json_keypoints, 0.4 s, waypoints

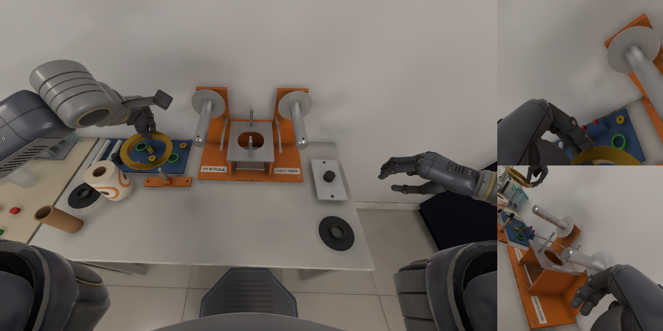R 348 -362 261, 31 35 -88, 59 66 47, 30, tips 14 25 124, 23 70 125, 6 69 126, -10 40 66, -22 39 60. L 463 263 321, 8 9 -99, -97 -20 -10, 7, tips 15 -34 124, 24 -56 126, 6 -57 124, -10 -43 56, -22 -42 51. Base. Head 0 54. Camera 105 0 669, 58 0 -81, 0 -100 0
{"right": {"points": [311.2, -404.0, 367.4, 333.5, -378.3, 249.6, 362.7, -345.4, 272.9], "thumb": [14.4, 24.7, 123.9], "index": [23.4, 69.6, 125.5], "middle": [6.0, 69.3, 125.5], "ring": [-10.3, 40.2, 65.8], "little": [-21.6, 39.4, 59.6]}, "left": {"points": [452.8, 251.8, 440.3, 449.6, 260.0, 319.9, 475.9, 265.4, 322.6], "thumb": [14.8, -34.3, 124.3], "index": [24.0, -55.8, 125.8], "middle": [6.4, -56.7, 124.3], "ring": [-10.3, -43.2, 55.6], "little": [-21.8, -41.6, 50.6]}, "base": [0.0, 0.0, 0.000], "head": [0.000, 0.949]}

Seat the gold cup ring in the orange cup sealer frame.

{"right": {"points": [311.1, -404.1, 367.1, 333.4, -378.3, 249.4, 362.6, -345.5, 272.6], "thumb": [14.5, 24.8, 123.9], "index": [23.6, 70.0, 125.1], "middle": [6.4, 69.8, 125.2], "ring": [-10.4, 40.4, 65.8], "little": [-21.4, 39.3, 59.5]}, "left": {"points": [507.1, 153.8, 458.7, 506.3, 161.9, 338.6, 525.7, 157.1, 339.8], "thumb": [19.2, -59.4, 114.3], "index": [20.8, -41.8, 120.0], "middle": [5.7, -47.9, 120.3], "ring": [-10.5, -43.5, 55.4], "little": [-21.4, -41.6, 50.5]}, "base": [0.2, 0.0, 0.000]}
